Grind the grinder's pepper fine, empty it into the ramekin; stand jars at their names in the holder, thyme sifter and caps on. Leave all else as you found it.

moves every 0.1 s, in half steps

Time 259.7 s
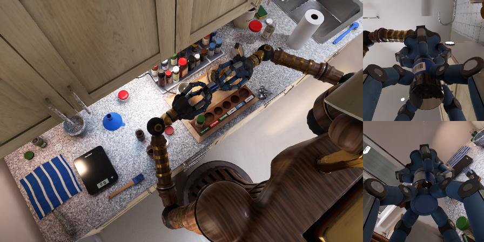C570 R549750390420500440505600493034t500474677i528498678m503527678r474502678e697740384 L530751376580500560457569557038t500527677i522490676m485469677r467510678e495793241

Ri458513470m491459471r540487471e497502503
hold
hold
hold
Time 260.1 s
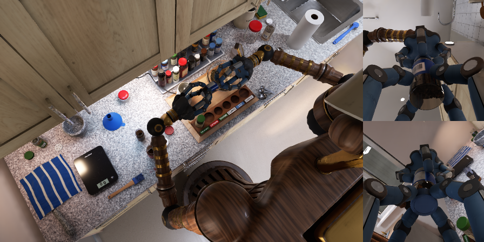C570 R549750390420499440505600493034t500474677i528499678m502528678r474501678e697741383 L530751376580500561456569557038t500527677i522489675m484469677r467511678e495793240

hold
R502500496501500498500 L500496496500500500500
R502500496504500502500t501527484i458514471m491459471r540486471 L500496496497500497500
R502500496507498503500 L498496495496502494500
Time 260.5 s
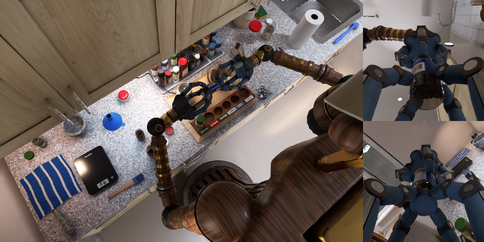C570 R549750390420499441502600496034t500474677i527501677m499528678r473499678e697742382 L530751376580500561458573555038t500527677i522489675m484470677r466511678e495793240

R501500498507498503500 L498498495494502493500
R501500498507498503500t501527484i461510472m496459471r542490470 L497498497493500495500
R501500498507498503500t501527483i462508473m499459471 L497496497495500496500
Rt501527484i463507474m502459471r543493469 L498496495499500497500
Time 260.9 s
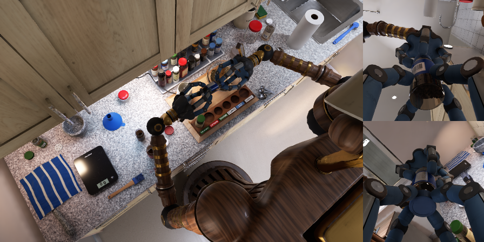C570 R549749390420499440497600502034t500474677i524504676m494528678r471496679e696744382 L530751376580501560462578550038t500527677i522489675m484469677r466510678e494792241

Rt501527484i464505475r544495468 Lt500473483i466508475m513540474r544492472
R503502497499500497500 Lt500483490i477508484m513531482r534492481
Ri464504475m504459471r544497468 Lt500502498i501508497m513509495r510492494
Lt500516502i520508503m513490502r492493500
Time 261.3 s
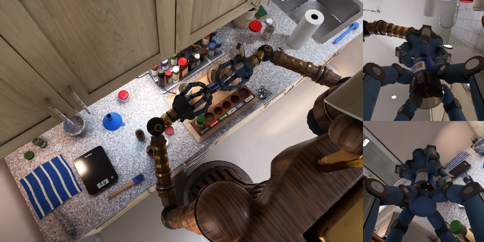C570 R549750390420499440497600503034t500474677i525504676m495528678r471496679e696744381 L530750376580500560462578550041t500531677i527491676m488470676r468510677e494792241

Ri464503476m505459472 Lt500517502i522507504m512485503r488492501
Ri464502476r544498468 Lt500515502i520509503m509482503r485491502
Ri467497478m512459473r544504469 L502500496t500505500i509505501m504491501r492495501
Ri468494478m514459472r545507468 Li501502500m502498500r498497500
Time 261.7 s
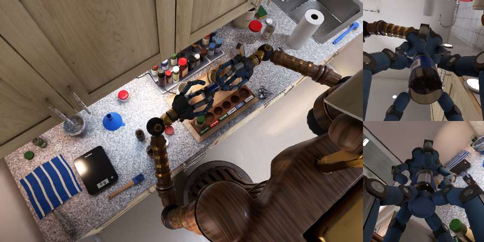C570 R549750390420500440498600502033t500474677i522508675m490527677r471492679e696743382 L530750376580500560462577551073t500546679i547501679m500454679r454500679e494792240

Lt500498500
Ri467493478m514459472r545508468 Lr501500500
Lm500501500
Rt499527484i465494477m513459472r545507467
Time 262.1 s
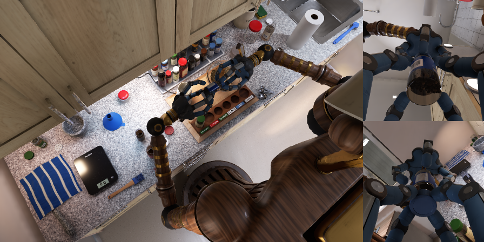C570 R549750390420500440498600502034t500473678i526504677m495528677r472496678e696743382 L530750376580500560462577551070t500545679i545500679m500455679r455500678e494792240

Rt499528483i463496475m510459472r544505468
Rt499528483i460499473m505459472r542502469
Rt499527483i458504471m498459472r539498472
Rm494459473r537495474
